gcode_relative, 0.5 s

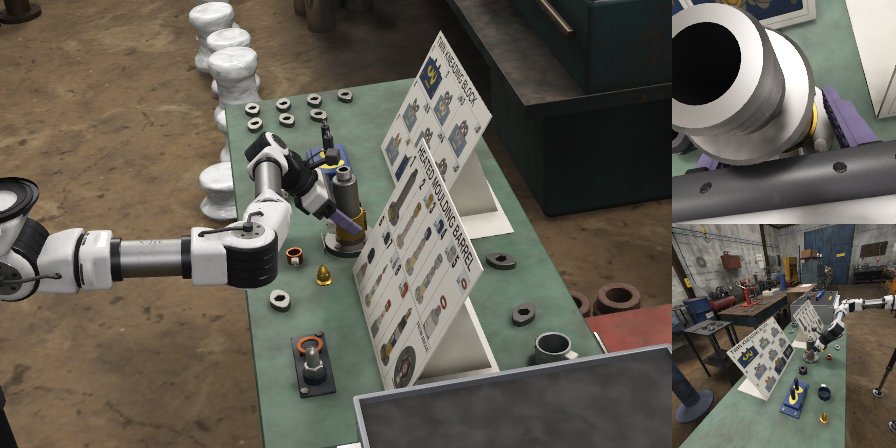R 860 194 60, 63 -14 -76, -22 -97 0, 70. Base. Camera 301 -1453 1166, 26 80 -54, 93 -36 -10

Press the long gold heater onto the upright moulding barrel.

G91 G1 X-2.8 Y0.6 Z30.0
